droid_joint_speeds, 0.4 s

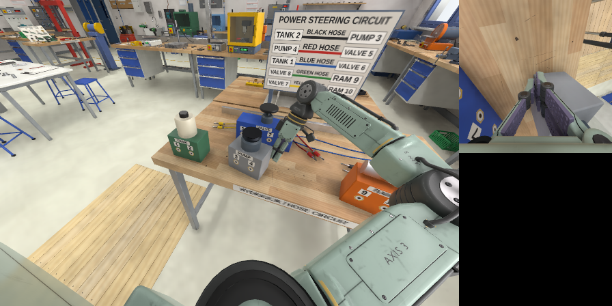R joints 49 103 -84 90 125 -97 -36, 706 30 58, -26 25 -93, -94 14 30, 1. Torso joints 587. Base. Head 22 42. Camera 235 30 473, 69 27 -67, 37 -93 0

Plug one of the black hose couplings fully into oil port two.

[0.09, 0.01, 0.02, 0.12, 0.01, 0.07, 0.16, 0.96, 0.000, 0.000, 0.000, 0.000, 0.00, 0.00]
